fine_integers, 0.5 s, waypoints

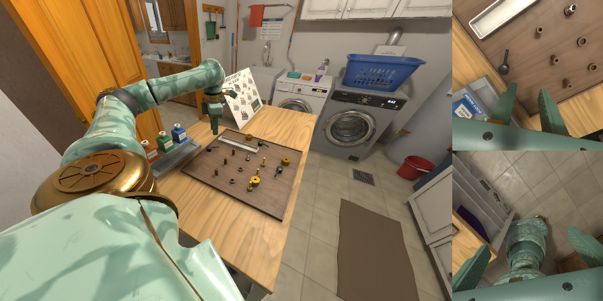R 432 -115 260, 0 0 -100, 0 -100 0, 110. L 400 540 161, -1 1 -100, -34 -94 0, 31. Base. Head 55 39. Camera 130 70 488, 45 63 -63, 82 -57 0
43213,-11483,26036,31395,10,26,11000,39958,54046,16103,-30909,5364,214,3143,0,0,0,9590,6833

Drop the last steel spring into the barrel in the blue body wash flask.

43215,-11481,26028,31405,9,23,11000,49758,45092,9592,-30870,5359,50,3143,-1,10,-1,9586,6833
